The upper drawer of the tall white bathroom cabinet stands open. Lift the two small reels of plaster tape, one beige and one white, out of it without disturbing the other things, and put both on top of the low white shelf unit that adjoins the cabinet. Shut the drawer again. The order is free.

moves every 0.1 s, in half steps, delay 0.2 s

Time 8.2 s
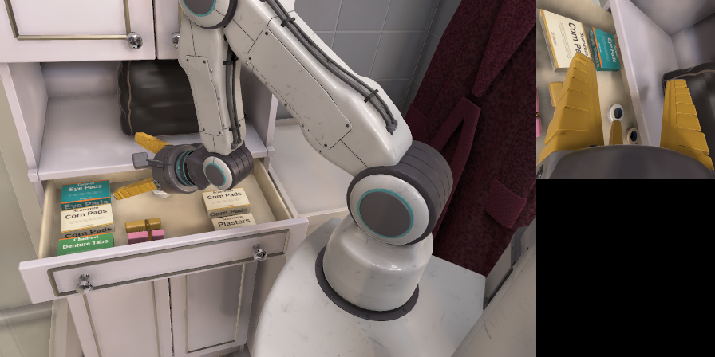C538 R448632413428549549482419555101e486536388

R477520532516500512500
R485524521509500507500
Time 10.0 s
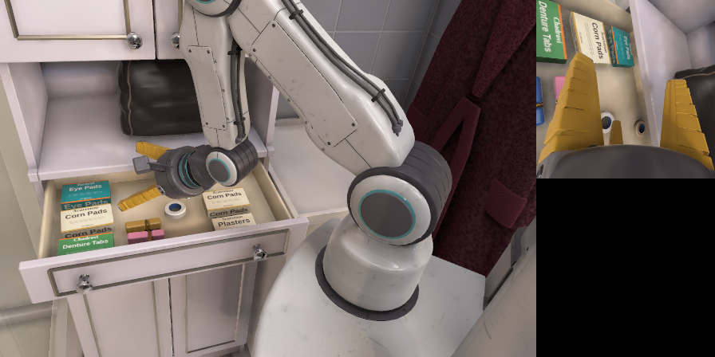C538 R452631406434563541467427560101e491527382

R514504502497486466476
R516510501497486468500
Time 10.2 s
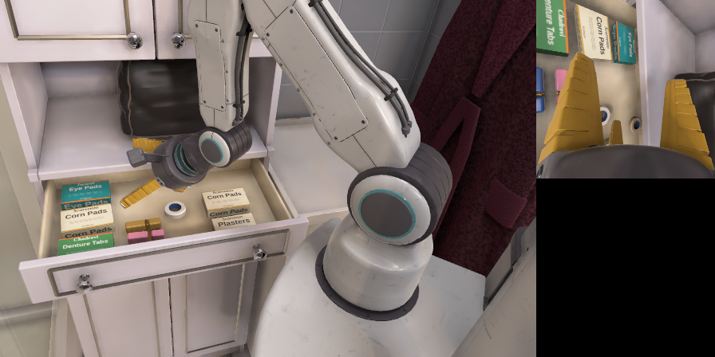C538 R453630407439569539459430559099e493524381

R516516501495484468480
R516520501495484468500
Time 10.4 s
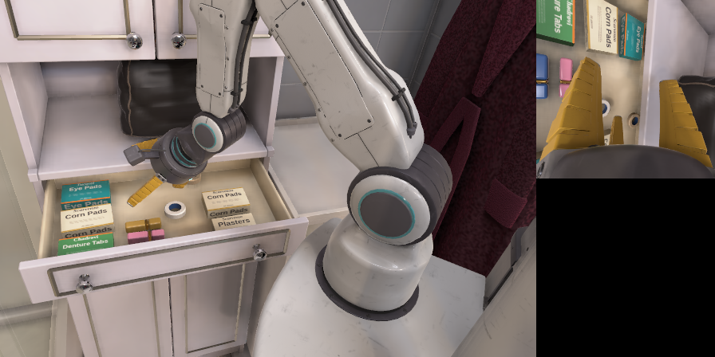C538 R454631407446576535447437557085e496520379

R517520503493484469489
R519524505491484469500
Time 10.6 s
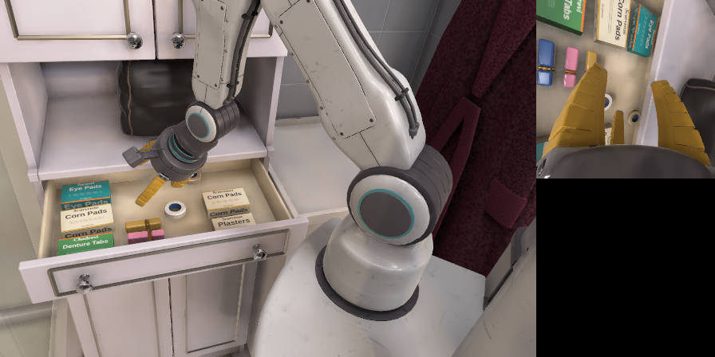C538 R456632407453583531437444554070e498518379

R519526505491484469490
R519528505489482471500
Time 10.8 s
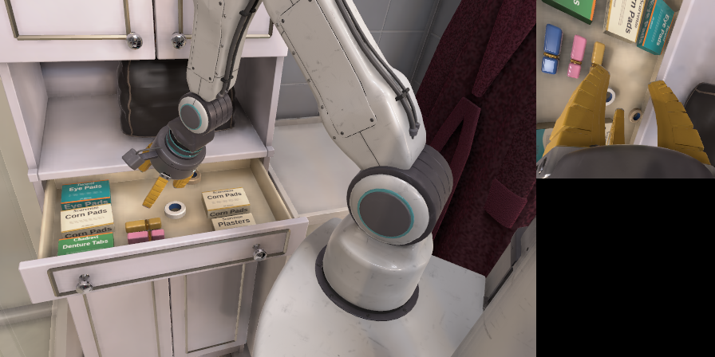C538 R458634407461588526428453552063e499518379

R519526505489482471500
R521528507487482472500
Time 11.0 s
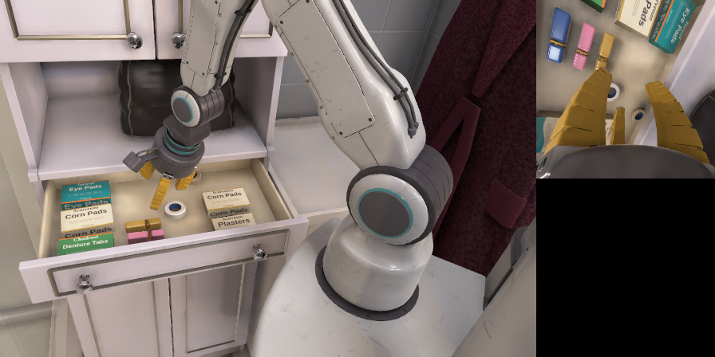C538 R460637408470593521420464548057e498519380

R519530507488482474500
R519530507486482474500
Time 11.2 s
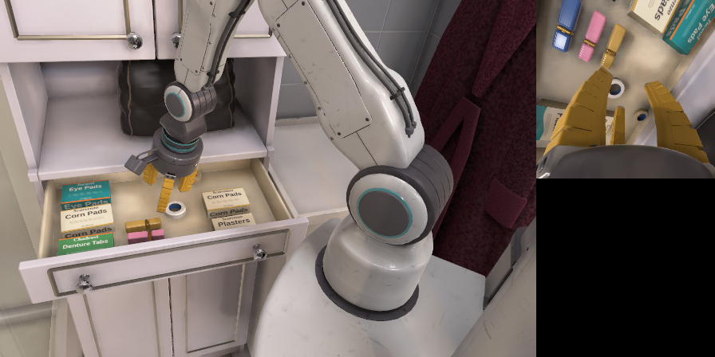C538 R462640408479597515414474544057e497520382

R517526507486484478500
R511518504490490485500
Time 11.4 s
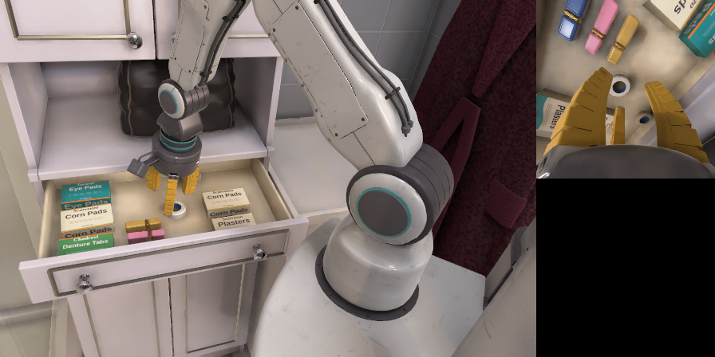C538 R464643409488599509409485539057e496523384

R504508501
R500502500500500500500
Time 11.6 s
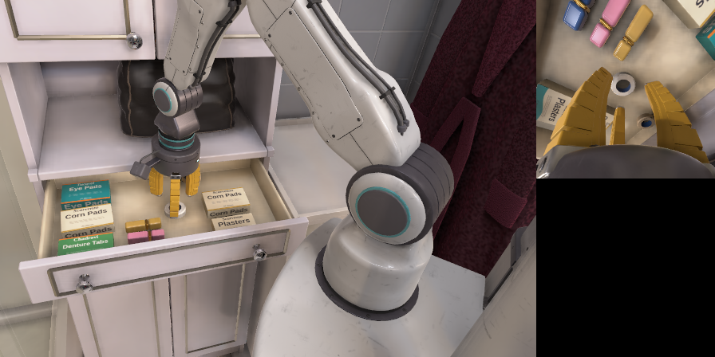C538 R466645409495600504406494534057e495526387

hold
hold
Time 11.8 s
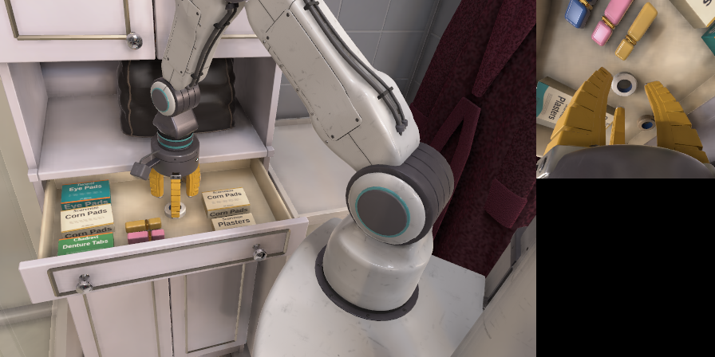C538 R466645410496600503406495534057e494527388

R500518500
R500532498
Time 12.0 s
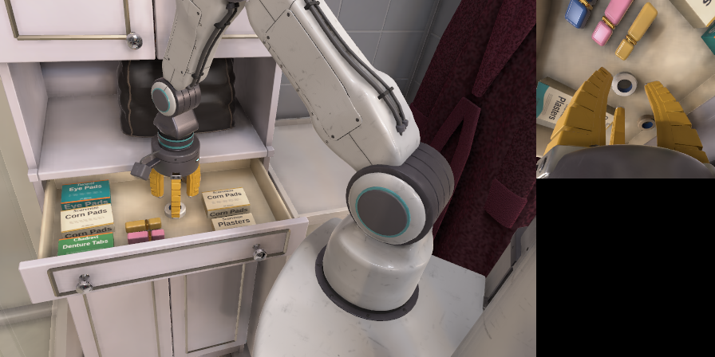C538 R466645409496600503406495534057e494527388

R500534498
R500526498
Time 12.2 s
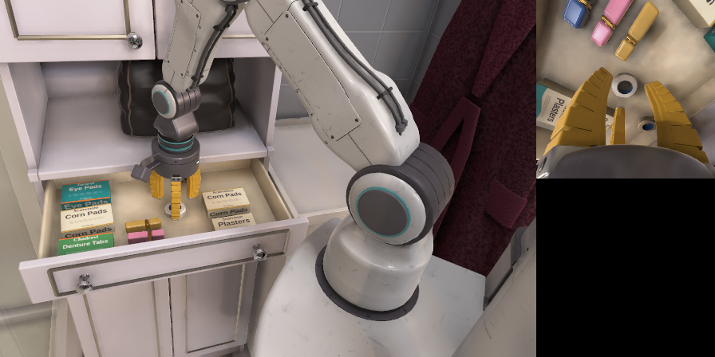C538 R466648409496600503406495534057e494528388

R500516500
hold
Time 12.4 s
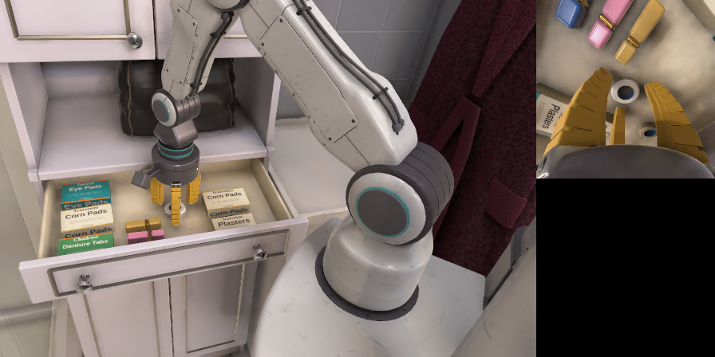C538 R466651409496600503406495534057e492531389

R500506502500498500466
hold
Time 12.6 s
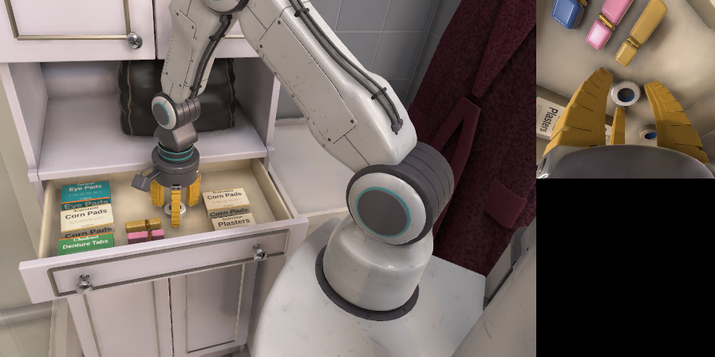C538 R466652409496600503406495534057e491532389

hold
R502506500
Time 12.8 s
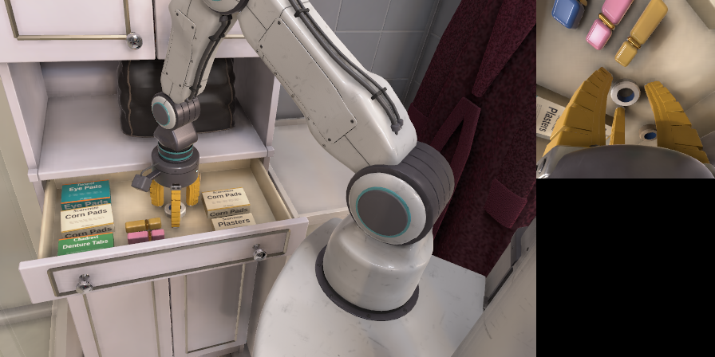C538 R466652409496600503406496533057e491532389

hold
hold
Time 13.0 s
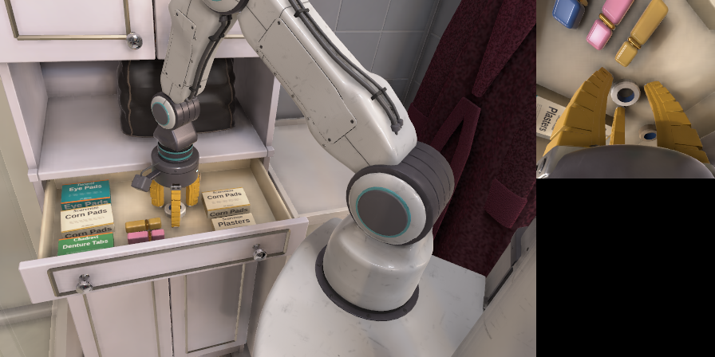C538 R466652409496600503406496533050e491532389

hold
hold
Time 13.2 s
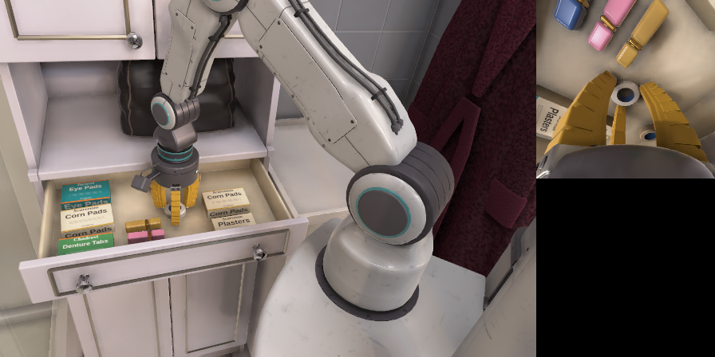C538 R466652409496600503406496533043e491532389

R502502502
R502488502500502502500
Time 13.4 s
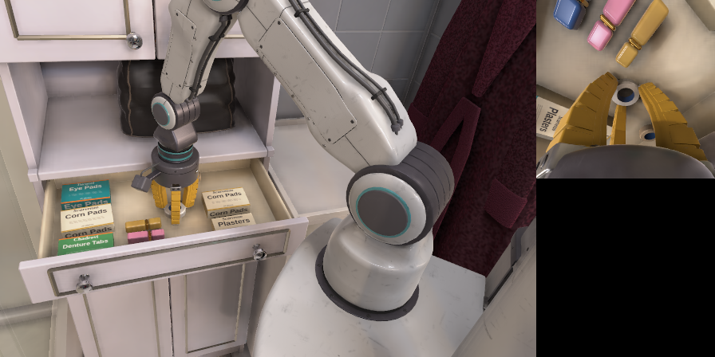C538 R466651409496600503406495533037e491532389

R506470501503502504500
R514454502507500509500
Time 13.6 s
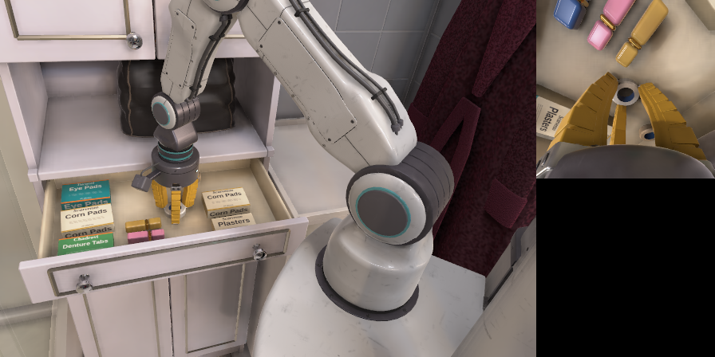C538 R466651409496600503406495533036e491531389

R523454502510500511500
R517472503507502509500
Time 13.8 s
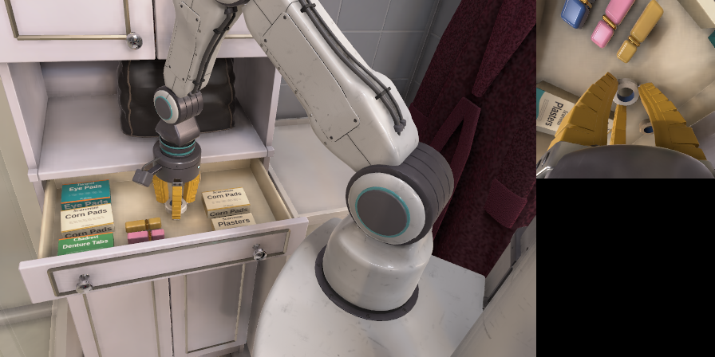C538 R467646409493600506406491533036e495526387

R507492503
hold
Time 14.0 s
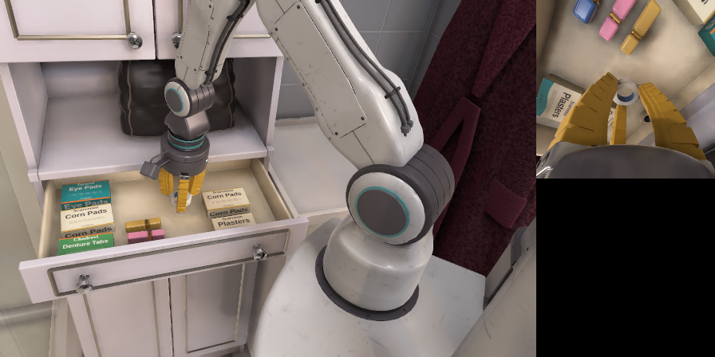C538 R469642409489599509407487534036e498522386

R500502500
R502500502
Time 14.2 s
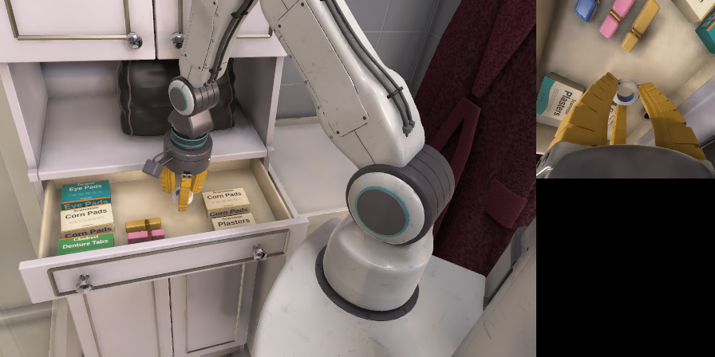C538 R469642409489599509407487534036e499522386

R522484509505502505500
R546470519509508509500
R569462530512514512500
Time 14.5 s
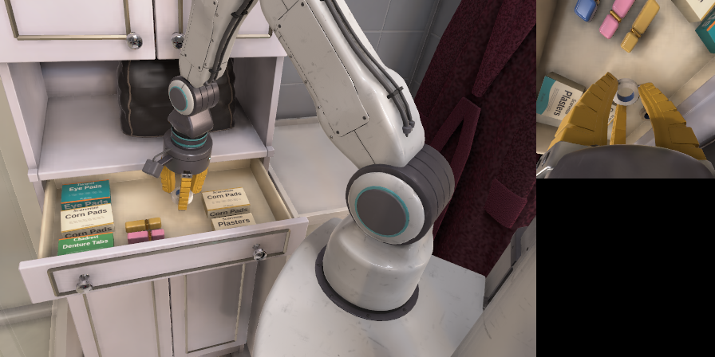C538 R469642410489599509407487534036e499522386

R587464539514518510500
R600470543511520506500
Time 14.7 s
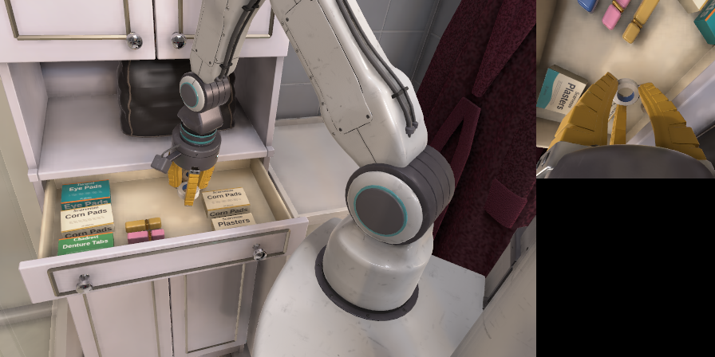C538 R474638411486598513408482536036e503518386

R606478546511522504500
R612486545508524501500
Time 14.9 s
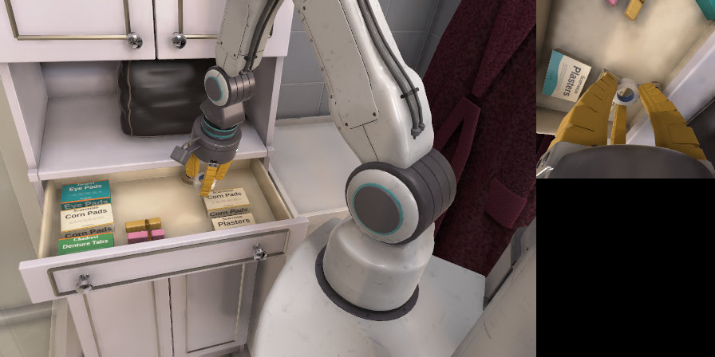C538 R483634415483597519412476541036e510514386

R616490542506524499500
R616498542504526497500
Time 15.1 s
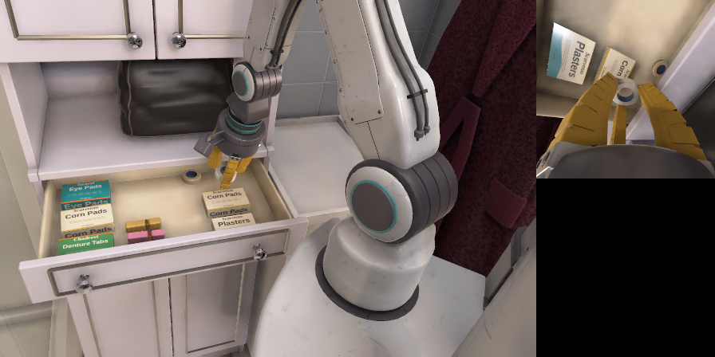C538 R496631420483595525417472548036e521510387

R618504542501526496500
R617510546499526494500
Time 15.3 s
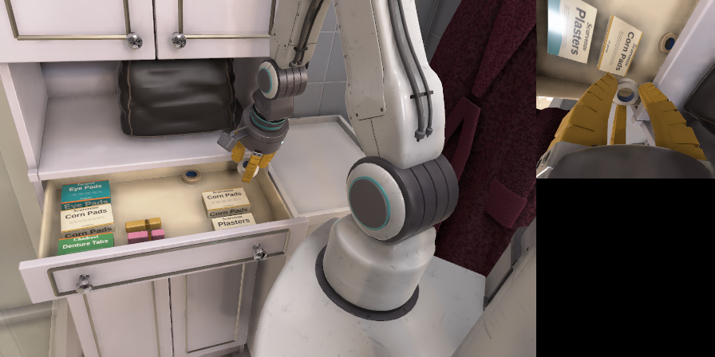C538 R507629424486595528421472555036e527509389

R615514549497526494500
R611522551495526495500
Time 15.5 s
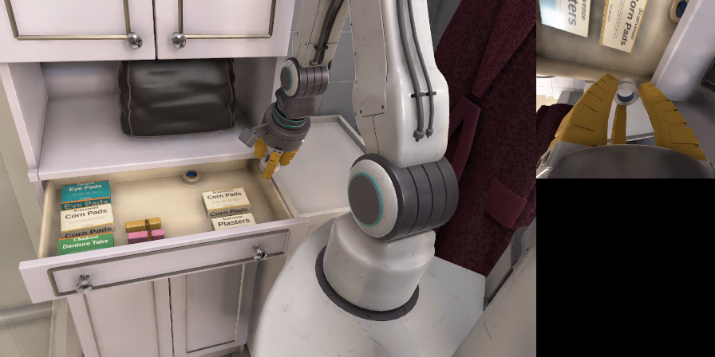C538 R519630428490595530427473562036e533509392

R610528554491524495500
R608534556487520496500
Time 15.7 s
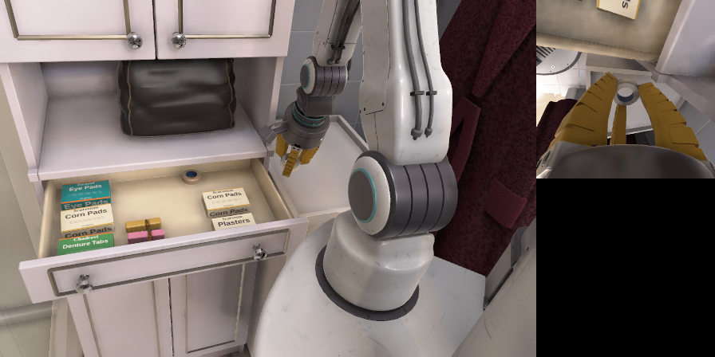C538 R527631432493595529431474568036e536510394

R604538556485518496500
R598548555484516499500
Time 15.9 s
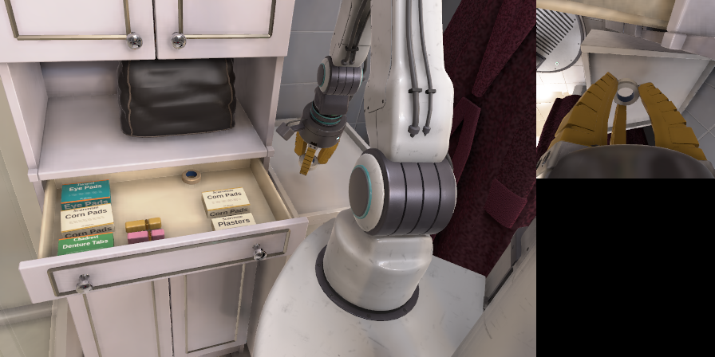C538 R538633437497596527437477574036e542513398

R593556552484514499500
R582568548482510501500
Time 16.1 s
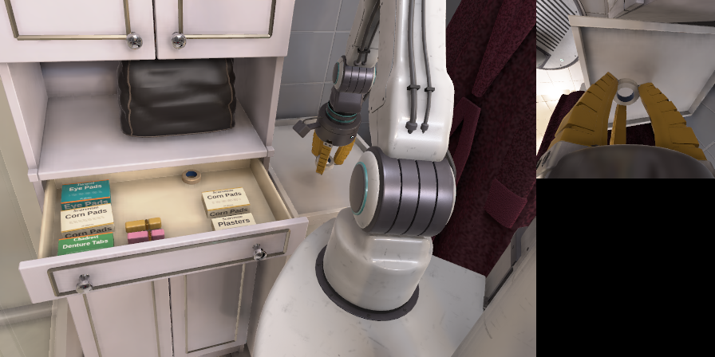C538 R551638445501598520443484581036e551520407

R567576540482506501500
R543574526486502502500
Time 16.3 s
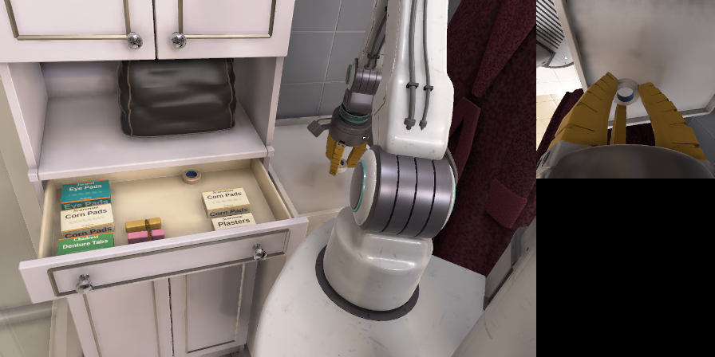C538 R558642449502599515446488583036e554523410

R520564513492502501500
R507546505
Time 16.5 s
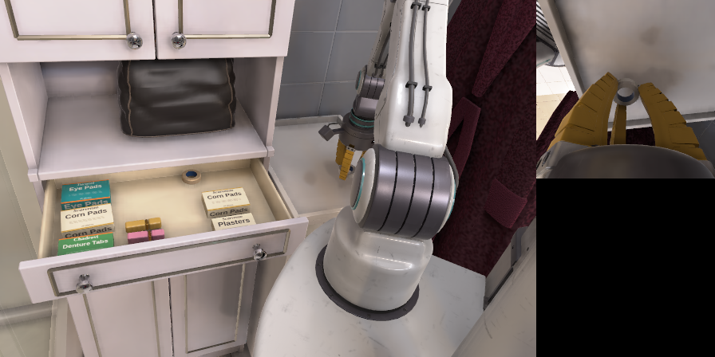C538 R567652454501600507449495586036e560536418

R500530502500500500524
R498516500
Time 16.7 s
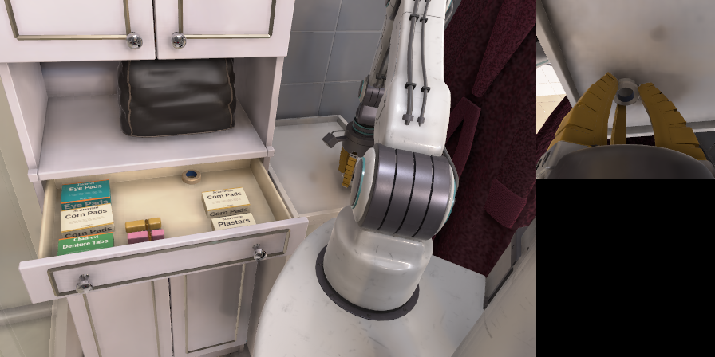C538 R568657455501600504449497586036e561539420

hold
hold
